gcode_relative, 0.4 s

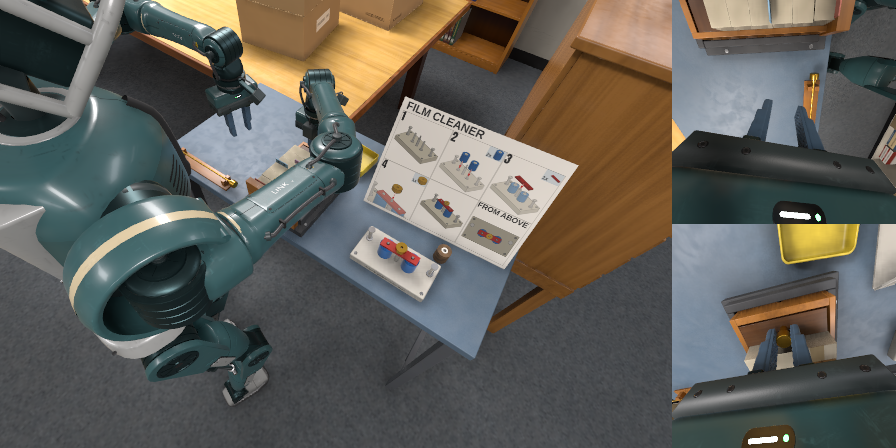R 513 64 97, -2 -3 -100, 27 -96 2, 19. L 358 188 174, 0 0 -100, -100 0 0, 33. Base. Camera 75 -459 771, 40 38 -83, 76 -65 7

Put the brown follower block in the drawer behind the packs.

T1 G91 G1 X-0.2 Y-0.7 Z-0.6 A0.2 B0.1 C0.1 S31.8
